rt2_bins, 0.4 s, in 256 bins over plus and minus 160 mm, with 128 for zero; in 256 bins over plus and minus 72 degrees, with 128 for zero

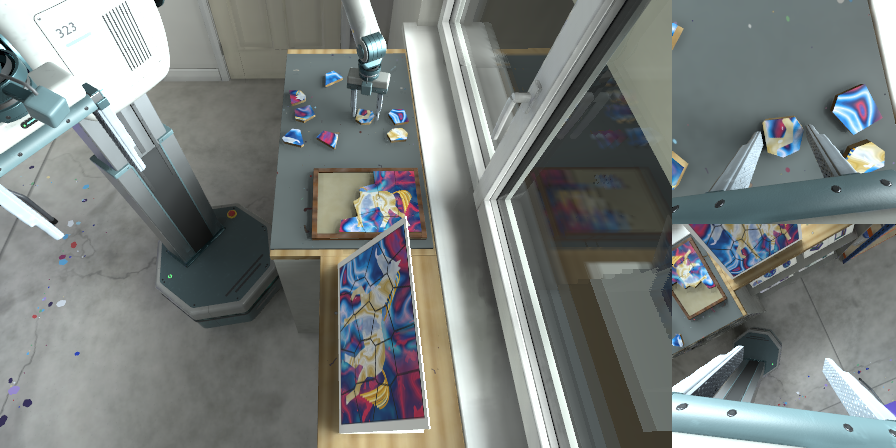R 458 -250 561, 0 0 -100, 0 -100 0, 128. L 408 570 28, 0 0 -100, 92 39 0, 70. Base. Camera 905 -302 1004, -29 40 -87, 81 58 0

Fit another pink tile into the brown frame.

0 128 128 128 128 128 128 0 127 128 129 128 128 129 154 128 128 128
